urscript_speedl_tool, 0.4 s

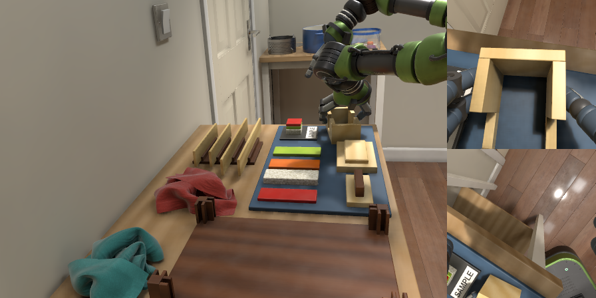R 300 290 1271, -20 97 13, 91 13 40, 126, tips 0 -75 146, 12 74 147, -12 74 147. L 290 378 1095, -6 76 65, 98 16 -9, 66, tips 0 42 145, 12 -43 146, -12 -41 147. Base. Camera 427, -3 37 93, 100 9 0

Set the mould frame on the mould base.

speedl(in_tool([0.000, 0.000, 0.000, 0.00, 0.00, 0.00]), a=5) # right
rq_move(0) # right
set_thumb([0.000, 0.000, 0.000]) # right
set_index([0.000, 0.000, 0.000]) # right
set_middle([0.000, 0.000, 0.000]) # right
speedl(in_tool([0.006, -0.010, -0.121, -0.05, 0.01, 0.05]), a=5) # left
rq_move(150) # left
set_thumb([0.000, 0.000, 0.000]) # left
set_index([0.000, 0.000, 0.000]) # left
set_middle([0.000, 0.000, 0.000]) # left
set_base([0.000, 0.000, 0.000])
